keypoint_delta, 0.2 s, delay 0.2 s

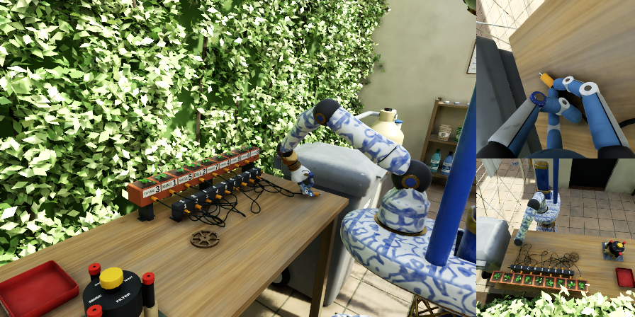R 368 586 1261, 58 82 -4, -81 58 4, 14, tips 0 29 102, 8 0 142, -9 0 142. Base. Camera 602, 1 32 95, 100 -4 0

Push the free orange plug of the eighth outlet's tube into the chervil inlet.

R496475494497502521504497519t500500500i485499492m515500492
